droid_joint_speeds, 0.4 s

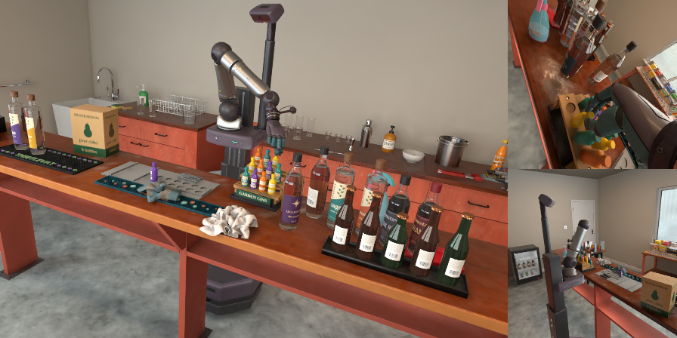R joints -7 30 57 104 -66 36 62, 402 398 200, 0 0 -100, 80 61 0, 9, tips 15 33 124, 24 57 126, 6 58 125, -10 42 57, -22 42 52. Torso joints 857. Base. Camera 1826 819 674, -88 -32 -35, -37 92 9

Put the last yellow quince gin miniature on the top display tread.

[0.10, -0.06, 0.09, -0.01, 0.12, 0.03, -0.11, 0.86, -0.003, -0.028, 0.005, 0.002, 0.018, 0.003, 0.001, 0.018, 0.004, 0.000, 0.000, 0.000, 0.000, 0.000, 0.000, 0.000, 0.000, 0.000, 0.000]
